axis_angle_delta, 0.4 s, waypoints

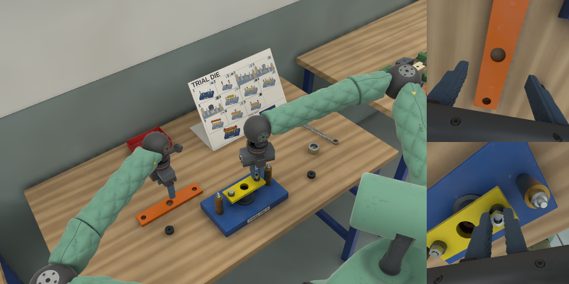R 615 12 121, 1 0 -100, -18 -98 0, 16. L 724 313 97, 0 0 -100, -98 -17 0, 74. Base. Camera -199 480 1147, 68 -27 -68, -42 -91 -7

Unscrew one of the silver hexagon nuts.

right position: -0.1 0.1 -0.1; rotation: -0.01 0.00 1.00 50.6; gripper: 0.0
left position: 0.0 0.0 0.0; rotation: -0.23 -0.96 -0.17 0.1
base: 0.0 0.0 0.0
